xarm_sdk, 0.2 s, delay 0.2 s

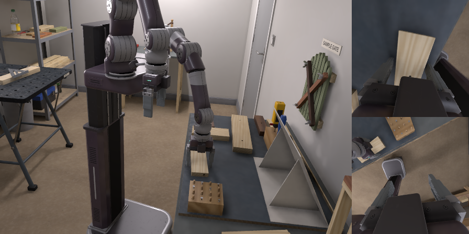R 292 -378 1191, 0 0 -100, 0 -100 0, 94. L 408 -142 867, 0 0 -100, -95 -32 0, 88. Base. Camera 654 -1229 1572, -29 87 -41, 94 34 6
right.set_servo_cartesian([291.7, -378.1, 1190.9, -179.9, 0.1, 0.0])
right.set_gripper_position(850)
left.set_servo_cartesian([407.5, -141.8, 867.4, 179.9, 0.1, -71.4])
left.set_gripper_position(796)
base.move(0.0, 0.0, 0.0)

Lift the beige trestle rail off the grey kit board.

right.set_servo_cartesian([292.1, -378.3, 1190.7, -179.9, 0.2, 0.0])
left.set_servo_cartesian([407.9, -142.1, 864.3, 180.3, -0.2, -71.4])
left.set_gripper_position(434)
base.move(-0.1, 0.0, 0.0)
